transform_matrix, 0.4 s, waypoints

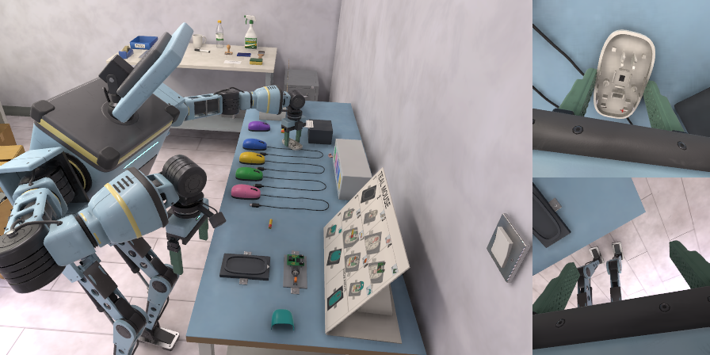R 464 -249 1052, 0 0 -100, 0 -100 0, 110. L 425 757 844, 0 0 -100, 54 84 0, 58. Base. Camera 835 -833 1699, -27 80 -54, 94 34 3
right matrix: 1.000 0.000 0.000 0.464 0.000 -1.000 0.000 -0.249 0.000 0.000 -1.000 1.052; gripper: 0.110
left matrix: -0.840 0.543 -0.002 0.425 0.543 0.840 -0.003 0.757 0.001 -0.004 -1.000 0.844; gripper: 0.058
base: 0.000 0.000 0.000

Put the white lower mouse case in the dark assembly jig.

right matrix: 1.000 0.000 0.001 0.464 0.000 -1.000 0.000 -0.249 0.001 0.000 -1.000 1.052
left matrix: -0.808 0.589 -0.001 0.427 0.589 0.808 -0.002 0.736 -0.001 -0.002 -1.000 0.903; gripper: 0.055
